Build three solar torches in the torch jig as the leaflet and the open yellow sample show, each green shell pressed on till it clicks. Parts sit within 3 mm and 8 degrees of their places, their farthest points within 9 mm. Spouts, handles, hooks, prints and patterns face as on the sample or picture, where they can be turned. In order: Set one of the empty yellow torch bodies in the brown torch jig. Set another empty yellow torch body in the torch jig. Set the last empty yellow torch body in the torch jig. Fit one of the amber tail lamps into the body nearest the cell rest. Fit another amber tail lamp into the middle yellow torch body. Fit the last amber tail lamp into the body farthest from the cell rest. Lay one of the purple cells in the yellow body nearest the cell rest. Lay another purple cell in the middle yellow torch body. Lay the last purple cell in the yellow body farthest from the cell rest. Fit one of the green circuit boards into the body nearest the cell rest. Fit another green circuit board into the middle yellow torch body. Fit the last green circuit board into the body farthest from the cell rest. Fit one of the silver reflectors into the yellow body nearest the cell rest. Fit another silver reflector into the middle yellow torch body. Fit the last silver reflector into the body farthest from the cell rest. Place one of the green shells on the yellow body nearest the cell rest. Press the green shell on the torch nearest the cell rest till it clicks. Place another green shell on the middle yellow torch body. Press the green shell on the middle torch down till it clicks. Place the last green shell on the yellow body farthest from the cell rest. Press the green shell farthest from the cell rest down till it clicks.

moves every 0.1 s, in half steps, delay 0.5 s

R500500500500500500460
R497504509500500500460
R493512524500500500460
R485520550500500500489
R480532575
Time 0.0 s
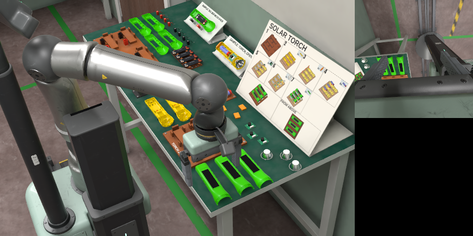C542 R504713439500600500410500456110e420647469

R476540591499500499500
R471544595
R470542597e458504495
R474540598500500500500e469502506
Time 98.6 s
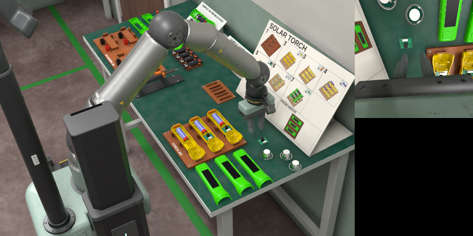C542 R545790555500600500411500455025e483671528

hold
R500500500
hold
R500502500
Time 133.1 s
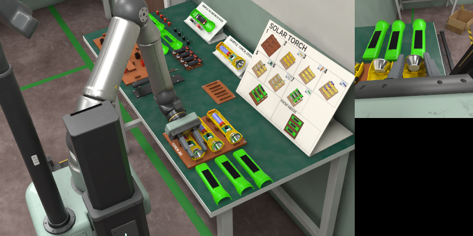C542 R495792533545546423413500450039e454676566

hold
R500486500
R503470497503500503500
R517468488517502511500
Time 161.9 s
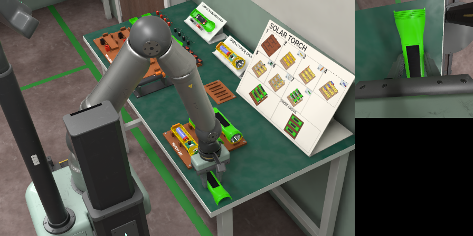C542 R504802509500600500409500459040e473659502

R471460564501498501500
R464482582500496500500
R460494590500496500500e485494530
R459498594501496501500
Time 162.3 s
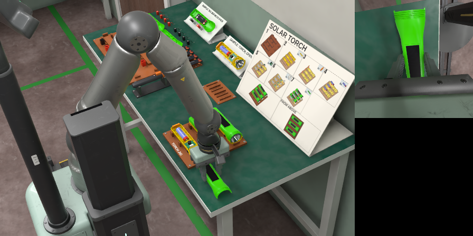C542 R504792510501600500409501459040e466654501

R460498590501496501500
R461498588500496500500
R466500581500496500500
R474502561
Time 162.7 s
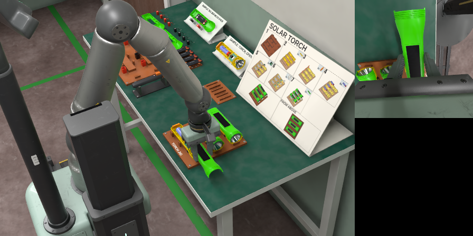C542 R497784525501600500409501458040e454648505

R482506541
R490510524
R496514510
R499510501
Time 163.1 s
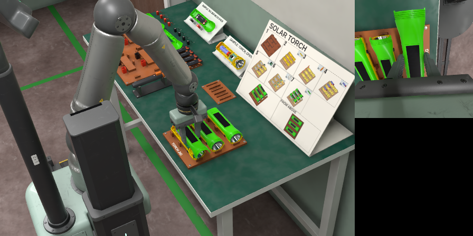C542 R488784545501600500411500455040e452648513

R500506500500498500500
hold
hold
hold
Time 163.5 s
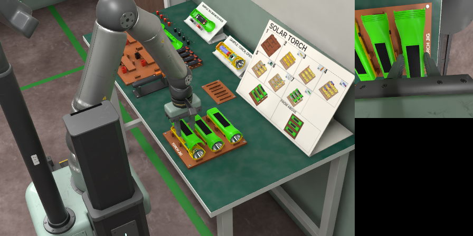C542 R485786553500600500411500454040e453649518

R500506500
R500516500
R500522500
R500522500
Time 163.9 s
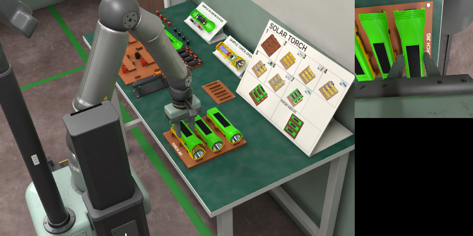C542 R485787553500600500411500454040e454650519

R501518499
R501512496
R501508496
R501506499500500500510
R500504500500500500509
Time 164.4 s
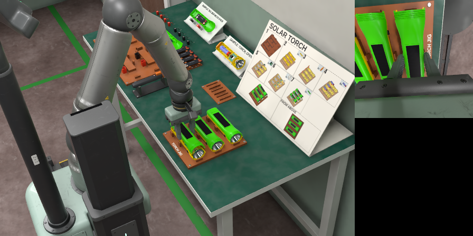C542 R485790553500600500411500454040e456651521

hold
R500500500
R500496500
R500488500
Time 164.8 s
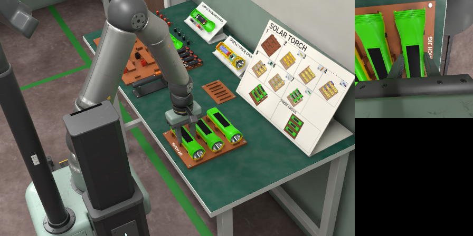C542 R485793552500600500411500454040e459653523

R500480500
R500480500
R500488500
R500494500
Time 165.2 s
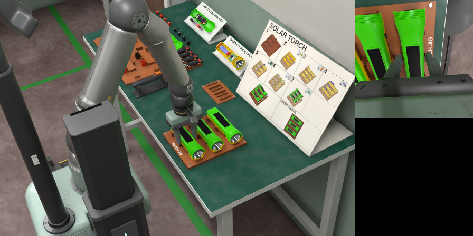C542 R485794552500600500411500454049e459653523

hold
hold
R500500500500500500477
hold
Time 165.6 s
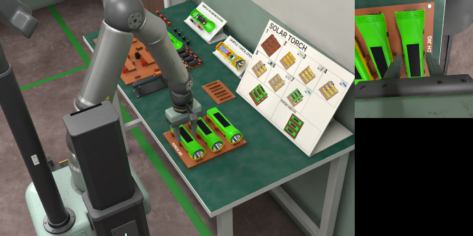C542 R485790552500600500411500454049e457651521

hold
hold
R500502500
R500508500
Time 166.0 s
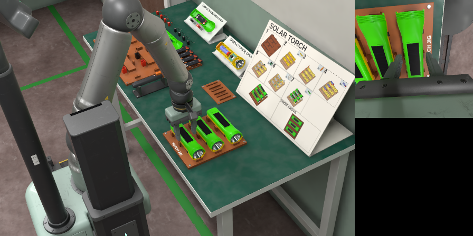C542 R485789552500600500411500454049e456651520

R500516500
R500520500
R500526500
R500528500
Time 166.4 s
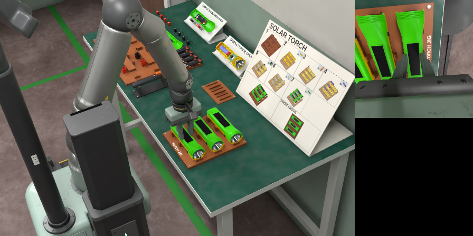C542 R485789552500600500411500454026e456651520

R500530500
hold
hold
R500522500
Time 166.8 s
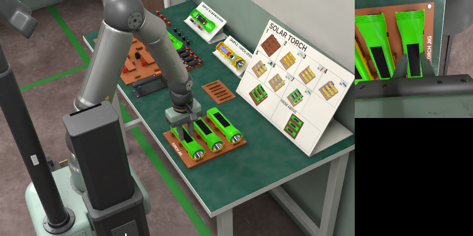C542 R485791552501600500411501454026e457652521

R500514500
R500506500
R500498500500500500522
R500496500
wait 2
R500502500
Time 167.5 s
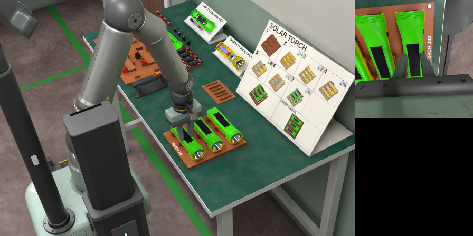C542 R485791552500600500411500454026e457652521

R500508500
R500514500
R500512500
R500508500
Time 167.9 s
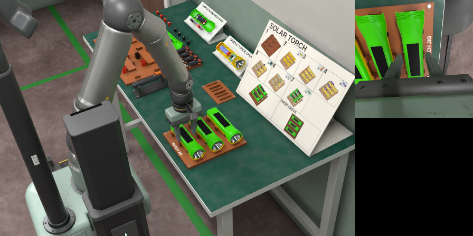C542 R485790552500600500411500454048e456651521

hold
hold
R501500499500500500486
hold
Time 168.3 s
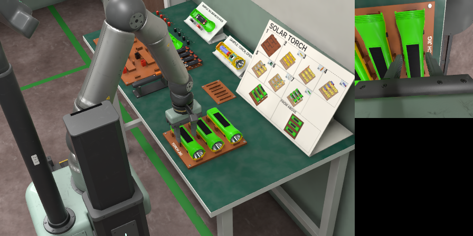C542 R485792552500600500411500453048e458652522

hold
hold
hold
R500502500500500500492
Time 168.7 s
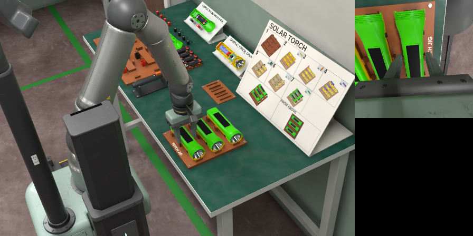C542 R485793552500600500411500454048e458653523

hold
hold
R499498501
R499496501
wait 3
R501502501
R501504501500500500512
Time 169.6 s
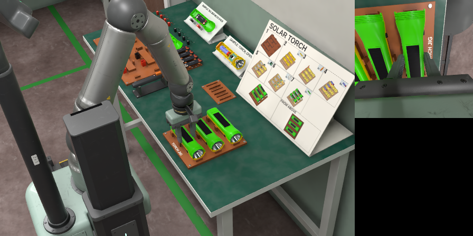C542 R485792552500600500411500454040e458653522

hold
hold
hold
hold
hold
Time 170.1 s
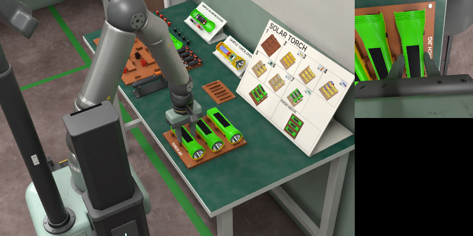C542 R485792552500600500411500453040e458653522

R500488500
R500472500
R499446499
R500426500500500500528
R499422499
R500428500
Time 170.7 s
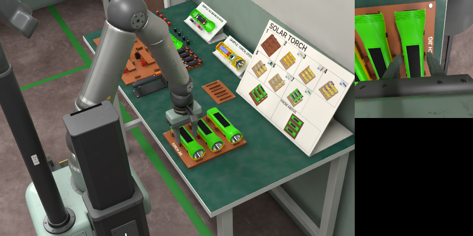C542 R485793553500600500411500454052e458653523

R500442500
R500456500
R500472500
R500482500
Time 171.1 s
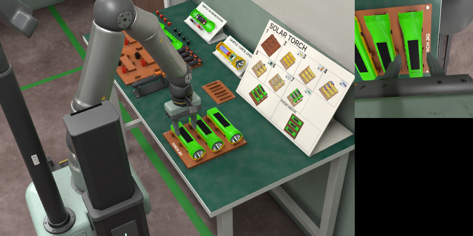C542 R485781552501600500411500454060e449648516

R501490501
R500494500
hold
hold
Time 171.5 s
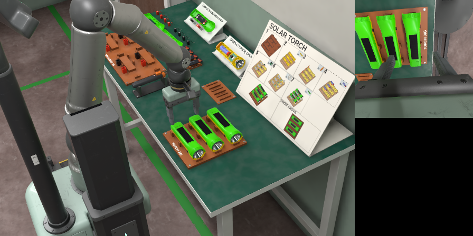C542 R485768552501600500411500454080e438644511

hold
hold
hold
hold
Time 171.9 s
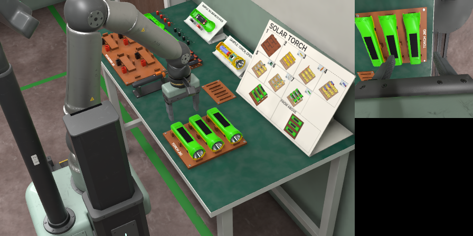C542 R485765552500600500411500453080e436643511

hold
hold
hold
hold
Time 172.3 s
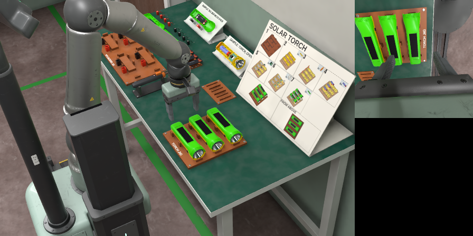C542 R485765552500600500411500454080e436643511

hold
hold
hold
